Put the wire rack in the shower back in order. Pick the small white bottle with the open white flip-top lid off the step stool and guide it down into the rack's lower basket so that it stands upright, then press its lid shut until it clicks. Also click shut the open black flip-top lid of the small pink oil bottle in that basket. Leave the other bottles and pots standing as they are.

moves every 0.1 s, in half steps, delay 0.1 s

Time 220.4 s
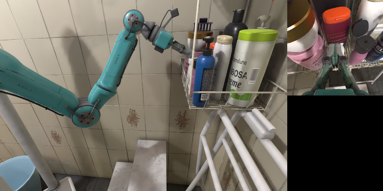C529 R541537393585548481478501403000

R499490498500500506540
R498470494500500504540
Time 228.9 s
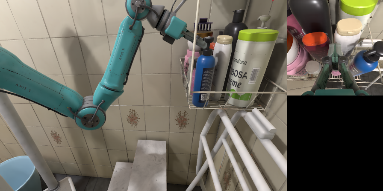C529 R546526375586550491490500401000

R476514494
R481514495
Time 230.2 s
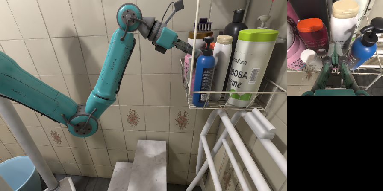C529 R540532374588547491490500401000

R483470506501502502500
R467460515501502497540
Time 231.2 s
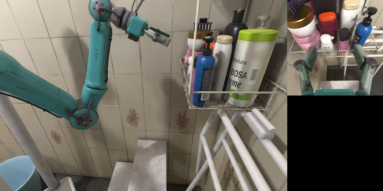C529 R518523387589544486484500401085

hold
hold
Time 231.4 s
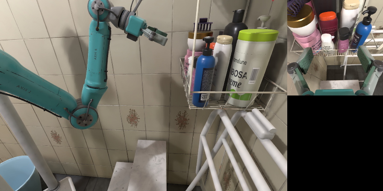C529 R518522387589544486484500401090

R497498499
hold
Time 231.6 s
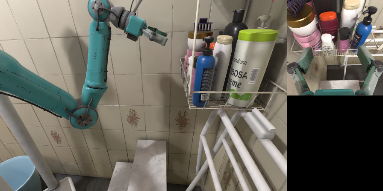C529 R518522387589544486484500401090

hold
hold
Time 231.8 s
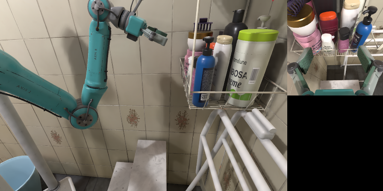C529 R518522387589544486484500401090

hold
hold
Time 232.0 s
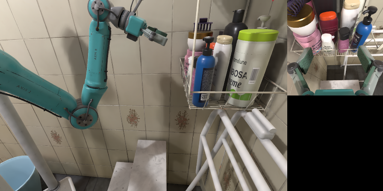C529 R518522387589544486484500401090

done
